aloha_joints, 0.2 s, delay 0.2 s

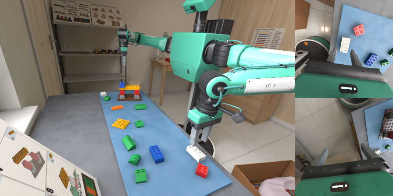R joints 101 67 -91 123 -82 96 -113, 464 -319 192, 0 -2 -100, 18 98 -2, 110. L joints 84 91 -93 116 87 -83 -62, 427 510 75, -1 -1 -100, 100 4 -1, 44. Torso joints 515. Base. Camera 777 787 401, -40 -82 -40, -91 42 6
[1.474, 1.581, -1.615, 2.020, 1.517, -1.447, -1.090, 0.40, 1.754, 1.175, -1.587, 2.152, -1.438, 1.671, -1.975, 1.00, 0.515, 0.000, 0.000, 0.000]

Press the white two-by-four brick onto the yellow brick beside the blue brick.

[1.458, 1.574, -1.624, 2.013, 1.507, -1.425, -1.090, 0.40, 1.754, 1.175, -1.587, 2.151, -1.438, 1.671, -1.975, 1.00, 0.515, 0.000, 0.000, 0.000]
